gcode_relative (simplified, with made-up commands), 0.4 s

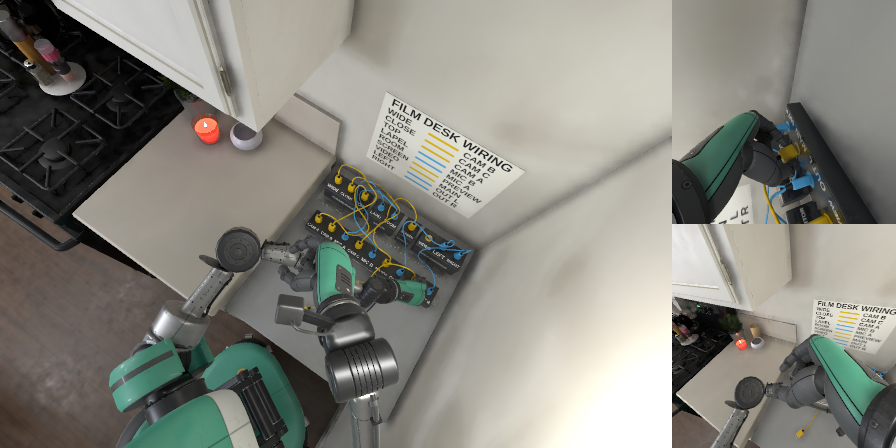R 401 203 507, -38 55 -74, 82 57 0, 10, tips 15 29 124, 15 65 126, 6 43 74, -10 40 66, -22 39 59. L 724 79 54, 67 33 -66, -44 90 1, 13, tips 16 -28 124, 15 -67 125, 6 -45 63, -10 -43 56, -22 -41 51. Base. Camera 353 72 1028, 25 26 -93, 85 -52 8

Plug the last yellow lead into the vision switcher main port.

T2 G91 G1 X1.9 Y-1.7 Z10.6 A0.0 B0.0 C0.0 S15.2
T2 M100 (index) 0.0 1.1 0.1
T2 M100 (middle) 0.0 0.0 4.5
T2 M100 (ring) 0.2 1.8 8.5
T2 M100 (little) 0.8 1.1 4.0
